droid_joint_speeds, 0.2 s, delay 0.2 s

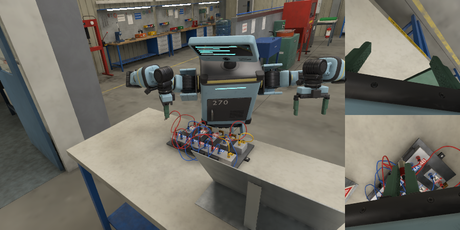R joints 154 69 -104 120 -69 104 122, 386 -345 227, 1 -4 -100, -94 -33 0, 10. L joints 138 77 -85 132 -77 100 -124, 372 336 207, 19 1 -98, 0 100 1, 110. Torso joints 419. Base. Camera 1287 -167 686, -88 -14 -45, -11 99 -10

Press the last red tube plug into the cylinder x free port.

[-0.06, -0.27, 0.02, 0.14, 0.51, -0.52, 0.09, 1.00, -0.01, 0.00, -0.01, 0.00, -0.01, -0.01, 0.00, 0.00, 0.001, 0.000, 0.000, 0.00]
